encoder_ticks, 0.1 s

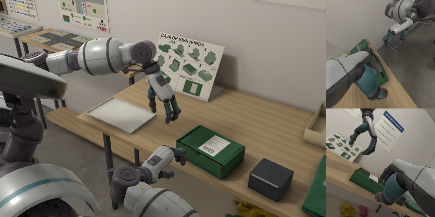R joints 87 39 -86 142 -21 -96 81, 595 -7 110, 66 6 -75, 75 7 66, 34, tips 21 31 153, 30 85 155, 5 85 154. L joints 116 56 -75 106 104 -73 -36, 697 189 196, 6 11 -99, -12 99 11, 62, tips 21 -17 153, 30 -99 155, 6 -99 154. Torso joints 367. Base. Camera 8 -675 898, 54 66 -52, 77 -63 -1
3035,2494,1069,3668,1811,955,2973,34,21,31,153,30,85,155,5,85,154,3369,2682,1194,3250,3231,1218,1638,62,21,-17,153,30,-99,155,6,-99,154,367,0,0,2048

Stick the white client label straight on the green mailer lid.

3037,2496,1075,3685,1826,937,2962,52,21,20,153,30,96,155,5,96,154,3368,2681,1194,3248,3231,1218,1637,63,21,-16,153,30,-100,155,6,-100,154,367,0,0,2048
